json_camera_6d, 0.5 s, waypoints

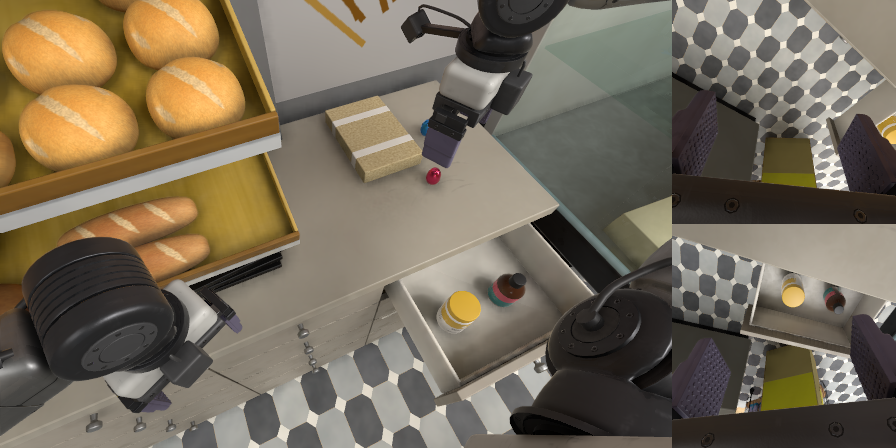R 160 -122 430, 0 54 84, 63 -66 42, 94. L -165 150 378, 0 53 85, 63 -66 42, 94. Base. Camera 1468, 0 -53 -85
{"right": {"position": [0.160, -0.122, 0.430], "rotation": [-0.780, -0.528, 0.337, 0.626, -0.659, 0.416], "gripper": 0.094}, "left": {"position": [-0.165, 0.150, 0.378], "rotation": [-0.779, -0.529, 0.335, 0.627, -0.659, 0.416], "gripper": 0.094}, "base": [0.000, 0.000, 0.000]}

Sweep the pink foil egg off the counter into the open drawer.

{"right": {"position": [0.159, -0.122, 0.430], "rotation": [-0.780, -0.530, 0.334, 0.626, -0.658, 0.418], "gripper": 0.094}, "left": {"position": [-0.166, 0.149, 0.378], "rotation": [-0.779, -0.530, 0.335, 0.627, -0.657, 0.418], "gripper": 0.094}, "base": [-0.011, -0.020, 0.072]}
